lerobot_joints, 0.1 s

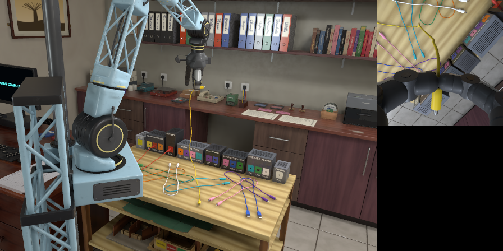R joints -22 14 19 101 -2 61 -35, 537 396 1271, 3 9 -100, 23 97 9, 0, tips 0 -14 158, 30 102 173, 0 7 160, -30 111 168. Torso joints 584. Base. Camera -9 -986 1565, 33 89 -31, 94 -34 4
{"j1.pos": -22.2, "j2.pos": 14.5, "j3.pos": 19.3, "j4.pos": 100.6, "j5.pos": -2.3, "j6.pos": 61.2, "j7.pos": -34.8, "grip.pos": 0, "thumb_x.pos": 0.0, "thumb_y.pos": -13.7, "thumb_z.pos": 157.6, "index_x.pos": 30.3, "index_y.pos": 102.0, "index_z.pos": 172.8, "middle_x.pos": 0.0, "middle_y.pos": 7.2, "middle_z.pos": 159.9, "ring_x.pos": -30.3, "ring_y.pos": 110.6, "ring_z.pos": 168.3, "t1.pos": 583.9, "forward.pos": 0.0, "left.pos": 0.0, "turn_left.pos": 0.0}

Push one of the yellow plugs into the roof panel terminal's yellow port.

{"j1.pos": -20.3, "j2.pos": 16.0, "j3.pos": 21.8, "j4.pos": 92.2, "j5.pos": -2.3, "j6.pos": 69.1, "j7.pos": -49.2, "grip.pos": 0, "thumb_x.pos": 0.0, "thumb_y.pos": -8.8, "thumb_z.pos": 155.5, "index_x.pos": 30.3, "index_y.pos": 96.7, "index_z.pos": 175.6, "middle_x.pos": 0.0, "middle_y.pos": -0.8, "middle_z.pos": 155.9, "ring_x.pos": -30.3, "ring_y.pos": 104.6, "ring_z.pos": 172.3, "t1.pos": 583.9, "forward.pos": 0.0, "left.pos": 0.0, "turn_left.pos": 0.0}
